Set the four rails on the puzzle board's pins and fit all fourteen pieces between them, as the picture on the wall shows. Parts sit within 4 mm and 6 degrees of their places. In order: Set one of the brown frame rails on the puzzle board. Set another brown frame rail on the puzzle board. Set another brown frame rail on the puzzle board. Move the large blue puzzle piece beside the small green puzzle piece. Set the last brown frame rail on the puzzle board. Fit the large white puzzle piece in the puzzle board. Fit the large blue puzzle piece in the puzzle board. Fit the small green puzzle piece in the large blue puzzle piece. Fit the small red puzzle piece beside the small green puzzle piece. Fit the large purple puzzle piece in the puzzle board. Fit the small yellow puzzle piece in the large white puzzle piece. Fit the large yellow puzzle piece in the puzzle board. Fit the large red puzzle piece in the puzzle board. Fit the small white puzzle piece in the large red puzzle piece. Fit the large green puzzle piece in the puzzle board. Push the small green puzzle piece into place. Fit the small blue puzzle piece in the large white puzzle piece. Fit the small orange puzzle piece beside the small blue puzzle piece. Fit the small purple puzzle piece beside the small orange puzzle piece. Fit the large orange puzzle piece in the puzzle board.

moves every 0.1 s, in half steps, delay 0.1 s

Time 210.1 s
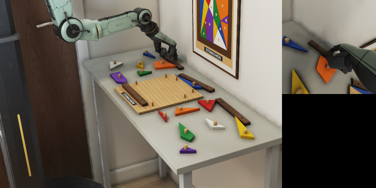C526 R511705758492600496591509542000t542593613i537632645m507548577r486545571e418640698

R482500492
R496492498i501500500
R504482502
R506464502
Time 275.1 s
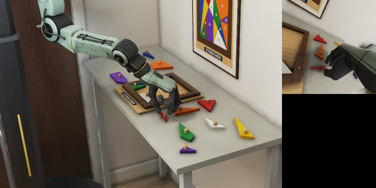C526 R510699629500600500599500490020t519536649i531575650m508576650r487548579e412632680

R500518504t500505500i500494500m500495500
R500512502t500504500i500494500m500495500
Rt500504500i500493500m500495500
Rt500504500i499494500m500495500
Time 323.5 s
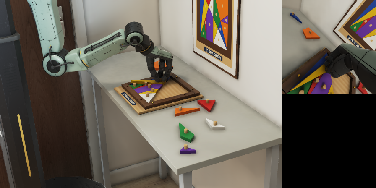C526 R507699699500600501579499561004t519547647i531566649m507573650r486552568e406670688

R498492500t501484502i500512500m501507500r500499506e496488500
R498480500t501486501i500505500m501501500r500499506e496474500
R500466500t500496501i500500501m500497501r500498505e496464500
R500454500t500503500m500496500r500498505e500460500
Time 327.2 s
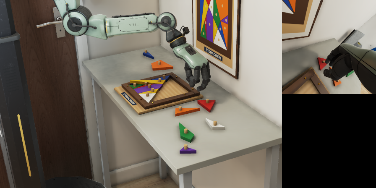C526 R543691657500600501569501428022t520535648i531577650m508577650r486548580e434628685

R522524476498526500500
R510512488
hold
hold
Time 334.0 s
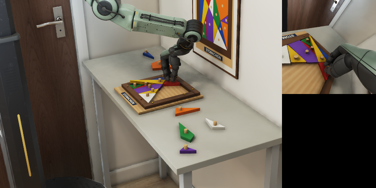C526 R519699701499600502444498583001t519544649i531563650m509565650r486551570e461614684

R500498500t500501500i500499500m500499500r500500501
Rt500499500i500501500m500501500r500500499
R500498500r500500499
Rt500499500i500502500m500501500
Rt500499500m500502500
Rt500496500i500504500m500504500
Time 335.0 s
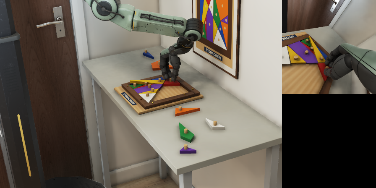C526 R519698701499600502444498583015t519537648i531571650m509573650r486550571e460615684

R508484468500520500500
R520494438500540502500r500499503
R530498412498556502500
R536500394498568500500
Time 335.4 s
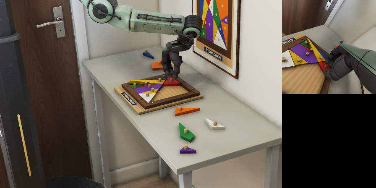C526 R521693693499600502458498591023t519535648i531577650m509577650r486549579e458616679

R536500384498574500500
R536500382498576500500
R538500382498576498500
R540500382498576498500
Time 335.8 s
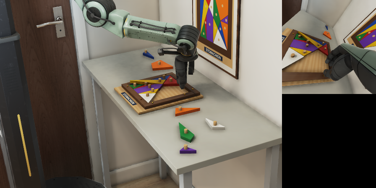C526 R529693671498600502505498600022t519535648i531577650m509577650r486548580e455616667

R540500380496576500500
R538500382496576500500
R538502382498576498500
R540504382496576498500
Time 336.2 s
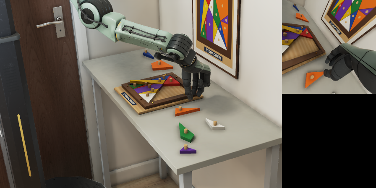C526 R539693642498600502565500576022t519535648i531577650m509577650r486548580e453614658

R538506382496576498500
R536510390496572498500
R534516404496562498500
R526514430496544498500
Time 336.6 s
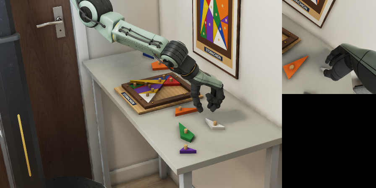C526 R547694616499600502596500528022t519535648i531577650m509577650r486548580e454610650

R516510458496528500500
R508508482496514500500
hold
R500500502
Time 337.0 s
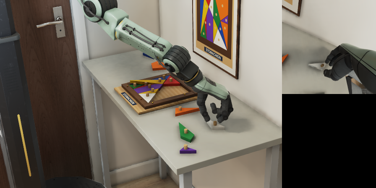C526 R551697605500600501600500504022t519535648i531577650m509577650r486548580e458604646

hold
R500502502i500497500m500497500
R506508514t500504501i500494500m500494500
R508514526
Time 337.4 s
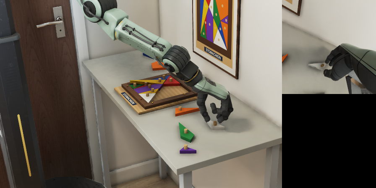C526 R551697605500600500600500504022t519535648i531577650m509577650r486548580e458605646

R508520522t500504500i500494499m500494499
R504524510t500506500i500494500m500494500
R500516502t500506500i500495500m500494500
R500508500t500505500i500495500m500495500
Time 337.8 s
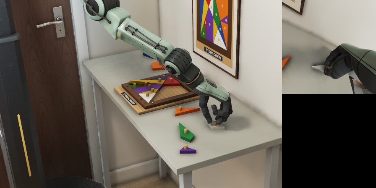C526 R553701609500600500600500504010t520540649i531569650m509569650r486548580e461603647

R500504500i500495500m500495500
Rt500504498i499498499m499498499r500500499
Rt500508497i499498498m499498498r500500496
hold
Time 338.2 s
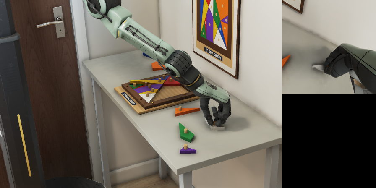C526 R553702609500600500600500504003t520543649i531564651m509564651r486548579e462602646

Rt501507499i499496499m500497499r500500496
Rm500496499r500500497
R500496500r500500497
R500482500r500501497
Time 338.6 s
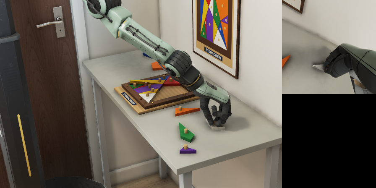C526 R553703609500600500600500504001t520544649i531565650m508565650r486549575e462602646

R500466502
R494462508500504500500
R490466516500510500500t500507498r500501498
R490468520500512500500t500508497i499495498
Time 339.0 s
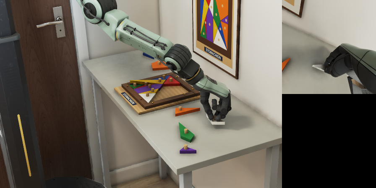C526 R552696610500600500600500503001t520544649i531565650m508564650r486549572e456608650

R488474528500516500500m500496498r500501498
R480488542500528500500t501508497r500501498
R474498556500536500500r500501498
R472500562500538500500r500501498
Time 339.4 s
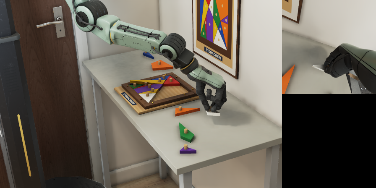C526 R549691616500600500599500488001t519544649i531564650m508564650r486551569e447618660

R472500564500538500500
R472500564500540500500
R470502564500542500500
R470502564500542500500
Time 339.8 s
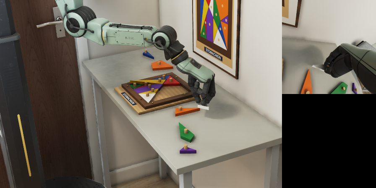C526 R543691630501600499591499459001t520544648i531565650m508564650r486552568e435626674

R470502566500542502500
R472500566500542500500
R470500566500542500500
R468502568500544500500
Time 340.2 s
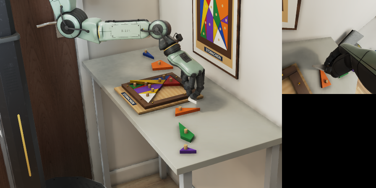C526 R536691644501600499573498432001t520544648i531565650m508564650r486552568e426630683

R468502574502548500500
R466502578502550502500
R464502582500552502500
R460502588500556502500
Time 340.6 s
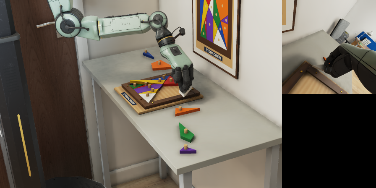C526 R529691658502600499548498413001t520545648i531565650m508564650r486552568e424631688

R458504592502558502500
R458504596502560500500
R458504594502560500500
R468506572502546502500
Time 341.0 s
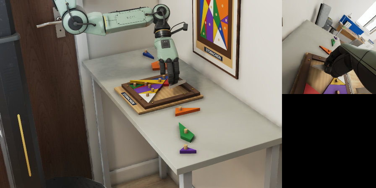C526 R520691677502600497507497400001t520545648i531565650m508564650r486552568e428629694

R480504546504528504500
R492502522504514504500
R498502506t500507498i499496499
Rm500497499
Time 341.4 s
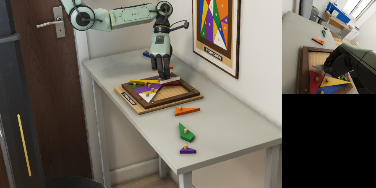C526 R513691691502600497477497403001t520545648i531565650m508564650r486552568e433627698

Rt500506499i499497499r500499502
R500500502502498502500
R500504502502494502500r500499502
R500508500502490502500
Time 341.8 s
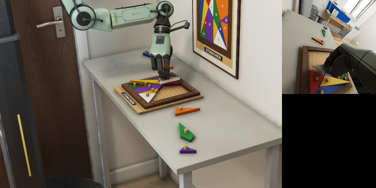C526 R513692691501600498477498403001t520544649i531565650m509564650r486551569e434627698

R500516500
R500522500500498500500
R500524502
R500522502
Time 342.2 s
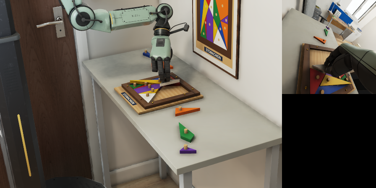C526 R513695691500600498482498402001t520544649i531565650m509564650r486551570e433628698

R500516500
R500512500
R500506502
R498504506t500507498i499496499
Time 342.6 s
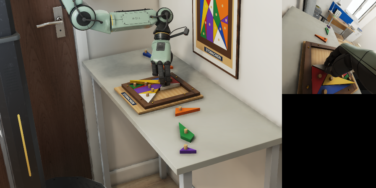C526 R513699691500600498482498402001t520544649i531565650m509564650r486551570e434627698

R498502508
R496502506r500500499
Rt500507498i499495498m499496498r500501499
Rt500508498
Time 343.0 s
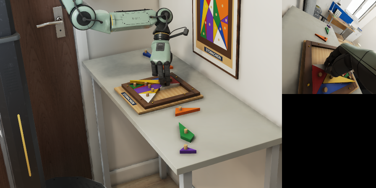C526 R513699692500600498482498402001t520545649i531565651m509564650r486550570e434627699

Rt500508497r500501499
hold
Rr500500499
R500500500t500503499i499499499m500500499r500499502
R500498500t500496500i501508501m500508500r500499506
Rt499491500i500505499m500510500r501496509
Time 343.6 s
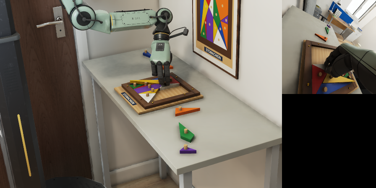C526 R513699693500600498482498402001t520545648i531566650m508564650r486551569e434627699

Rt500490500i500507499m500511500r500497508
Rt500493500i499507499m500508500r500499506
Rm500504500
R500496500
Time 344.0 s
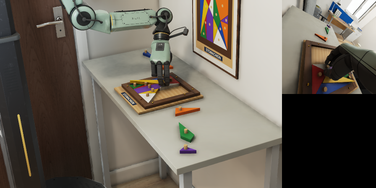C526 R513699693500600498482498402021t520536648i531575649m508576650r486548579e434627699

R500480500
R500466498500498500500
R502470486500490500500
R504482466500480500500
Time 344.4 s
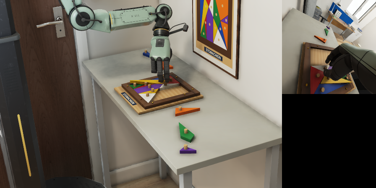C526 R513695692500600498482499402022t520535648i531577649m508577650r486549579e433628698

R508492436500460500500
R514498412500444500500
R512500404500440500500
R512500408500442500500
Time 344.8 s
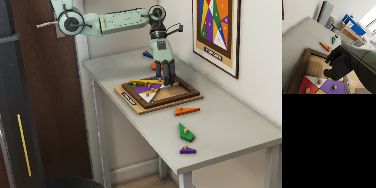C526 R515693677500600499517499401023t520535648i531577649m508577650r486549579e423631693

R512500414498446498500
R512500422498450498500
R510500428500452498500
R510502430500454498500
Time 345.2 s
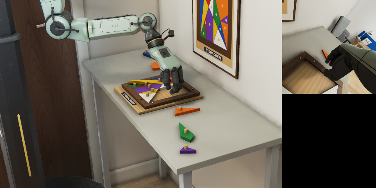C526 R518693659499600500554500416023t520535648i531577649m508577650r486549579e413632688

R510500432500458498500
R508500436500460498500
R510500438498462498500
R510500440498462498500
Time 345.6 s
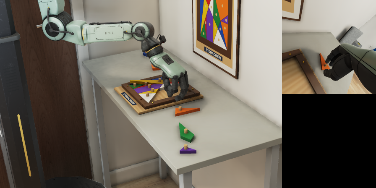C526 R520693646499600500576501435023t520535648i531577649m508577650r486549579e412632686

R510500440500462498500
R508500438500462500500
R508498438500460500500
R508500438500460500500
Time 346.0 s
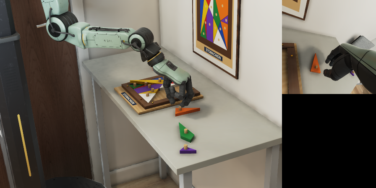C526 R523693630500600500593500464023t520535648i531577649m508577650r486549579e417631680

R510502436500460500500
R510502434500458500500
R510502430498456500500
R508504432498458500500
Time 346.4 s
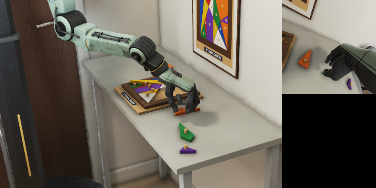C526 R525694616500600500600500495023t520535648i531577649m508577650r486549579e427628669

R508506444500464500500
R506506454500470500500
R506506458500474500500
R506506460500474500500
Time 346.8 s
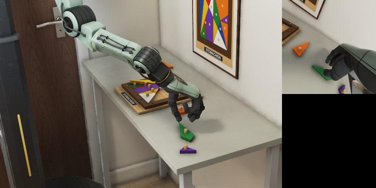C526 R527695604500600500598500522023t520535648i531577649m508577650r486549579e438620653

R506506462500476500500
R504506468500480500500
R502506474500484500500
R502504484500490500500
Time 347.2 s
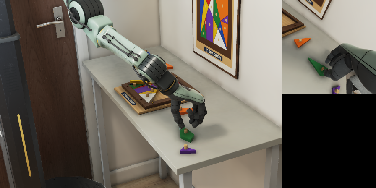C526 R528697596500600500592500538023t520535648i531577649m508577650r486549579e447608639

hold
hold
hold
hold
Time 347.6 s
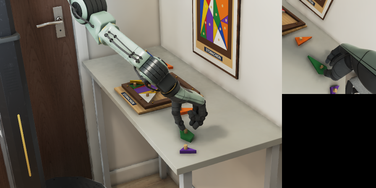C526 R528697595500600500591500541023t520535648i531577649m508577650r486549579e451603635

R494508512t500501500m500498500
R488516522t500504500i500497500m500496500
R488522520m500496500
R494522510498498498500t500504500i500497500m500495500
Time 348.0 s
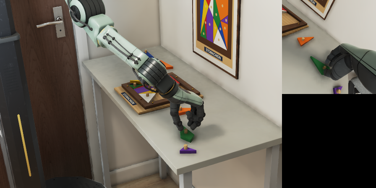C526 R527699597500600501591500541021t520536648i531577649m508575650r486549579e449606637

R500518504t500503500i500496500m500495500
R502512500500500500500t499503500m500495500
Rt499503500i500496500m500495500
Rt500503500i500496500m500495500
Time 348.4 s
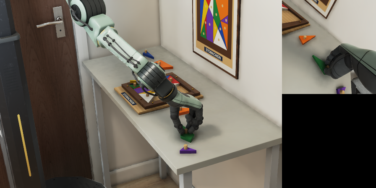C526 R527703598500600500591500541010t520541648i531571650m508569650r486549579e449605637

Rt500504500i500496500m500495500
Rt500504500i500496500m500498500
Rt500505500i500496500m500501500
R498500500t499500500i500496500
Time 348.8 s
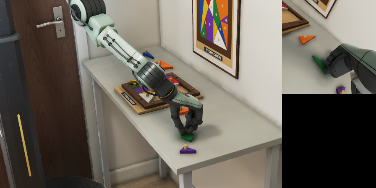C526 R526703598500600500591500541004t520543649i531567650m508565650r486549579e449605637

Rt500502499i499500500m500498499
R500500502t500505498i499499499m500495498r500500499
Rt501509498i499498499m500494498r500500496
R500500500t501508498
